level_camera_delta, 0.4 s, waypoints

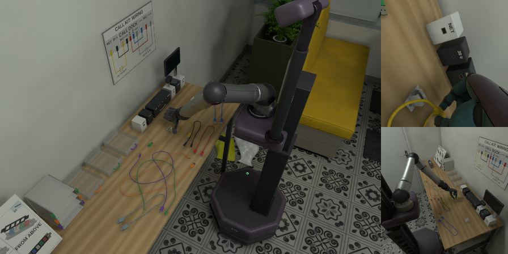R -102 1245 1264, 18 86 47, -92 -2 38, 2, tips 15 34 124, 16 58 126, 6 45 62, -10 43 56, -22 42 51. Base. Camera 2112, 0 72 70, 100 0 0

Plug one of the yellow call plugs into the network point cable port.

R509478507499469500498t502510497i502489496r500500500l500500500 B500500500
